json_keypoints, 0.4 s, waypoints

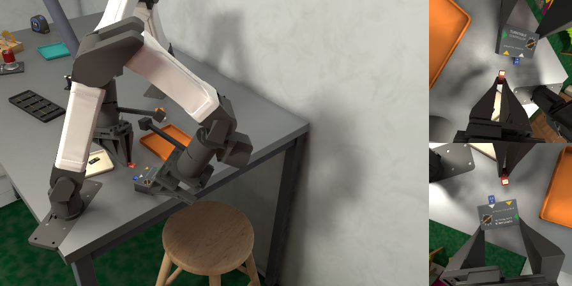R 223 -178 24, -44 6 -90, 7 100 3, 70. L 133 -147 34, 12 -29 -95, -10 -95 28, 11. Camera 512 -836 660, -19 78 -60, 97 25 2
{"right": {"points": [275.2, -185.0, 131.7, 219.4, -222.8, 22.9, 226.0, -133.5, 25.2]}, "left": {"points": [118.7, -112.4, 148.2, 131.3, -162.3, 38.7, 134.4, -132.5, 29.9]}}

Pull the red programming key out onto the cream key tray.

{"right": {"points": [264.2, -188.7, 145.8, 217.2, -230.7, 36.2, 207.7, -151.7, 38.9]}, "left": {"points": [107.4, -121.9, 167.1, 108.3, -162.5, 53.4, 112.0, -135.3, 47.2]}}
